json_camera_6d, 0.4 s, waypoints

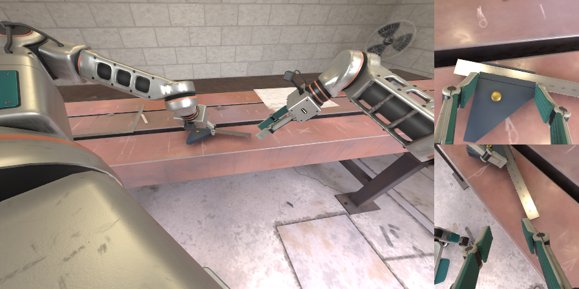R 164 -53 523, -57 45 69, 33 -64 69, 50. L -68 -63 627, 11 23 97, 98 13 -14, 89. Camera 1266, 0 -74 -67
{"right": {"position": [0.164, -0.053, 0.523], "rotation": [-0.753, -0.622, -0.213, 0.331, -0.638, 0.695], "gripper": 0.050}, "left": {"position": [-0.068, -0.063, 0.627], "rotation": [0.162, -0.964, 0.209, 0.981, 0.135, -0.139], "gripper": 0.089}}

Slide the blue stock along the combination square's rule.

{"right": {"position": [0.164, -0.053, 0.523], "rotation": [-0.753, -0.622, -0.212, 0.332, -0.638, 0.695], "gripper": 0.050}, "left": {"position": [-0.061, -0.060, 0.588], "rotation": [0.268, -0.945, 0.187, 0.945, 0.220, -0.240], "gripper": 0.077}}
